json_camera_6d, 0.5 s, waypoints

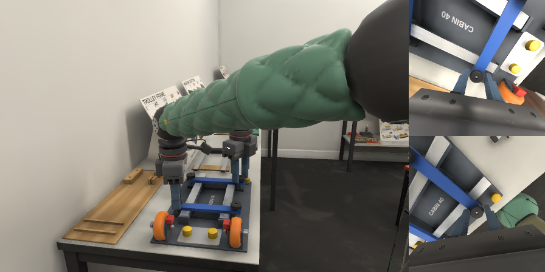R 109 122 854, 3 96 29, 71 -23 67, 35. L -72 167 732, 3 96 29, 4 29 -96, 35. Base. Camera 1218, -3 -96 -29
{"right": {"position": [0.109, 0.122, 0.854], "rotation": [-0.707, -0.180, 0.684, 0.706, -0.228, 0.670], "gripper": 0.035}, "left": {"position": [-0.072, 0.167, 0.732], "rotation": [0.999, -0.045, 0.032, 0.043, 0.289, -0.956], "gripper": 0.035}, "base": [0.000, 0.000, 0.000]}

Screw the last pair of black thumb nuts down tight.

{"right": {"position": [0.109, 0.122, 0.854], "rotation": [-0.621, -0.205, 0.756, 0.783, -0.206, 0.587], "gripper": 0.000}, "left": {"position": [-0.072, 0.167, 0.732], "rotation": [0.997, -0.013, -0.082, -0.075, 0.294, -0.953], "gripper": 0.000}, "base": [0.000, 0.000, 0.000]}
